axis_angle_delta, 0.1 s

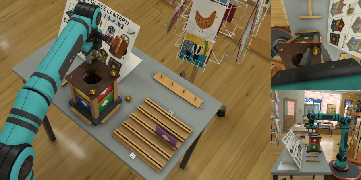R 622 215 214, 0 0 -100, 98 18 -1, 33. Camera 78 -397 1172, 46 32 -83, 62 -78 4

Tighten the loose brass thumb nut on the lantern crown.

position: -0.1 0.0 0.1; rotation: 0.01 -0.01 1.00 32.0
